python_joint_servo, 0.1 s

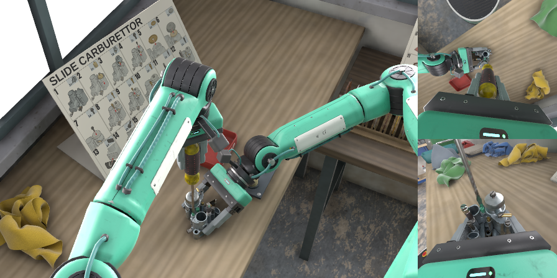R joints 73 52 -92 113 -80 21 -28, 561 -59 20, 26 85 -46, 96 -29 -1, 75. L joints 106 10 -82 85 104 -102 -132, 560 -46 248, 2 0 -100, 49 87 1, 31. Torso joints 503. Base. Camera 139 433 1053, 40 -51 -76, -79 -61 -1
right.servo_j([1.273, 0.901, -1.598, 1.979, -1.403, 0.358, -0.492])
right.gripper.move(0.075)
left.servo_j([1.852, 0.182, -1.428, 1.481, 1.807, -1.773, -2.309])
left.gripper.move(0.031)
torso.move(0.503)
base.move(0.000, 0.000, 0.000)

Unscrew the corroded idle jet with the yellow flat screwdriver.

right.servo_j([1.274, 0.901, -1.600, 1.980, -1.409, 0.356, -0.491])
right.gripper.move(0.065)
left.servo_j([1.846, 0.187, -1.425, 1.486, 1.807, -1.764, -2.309])
left.gripper.move(0.000)
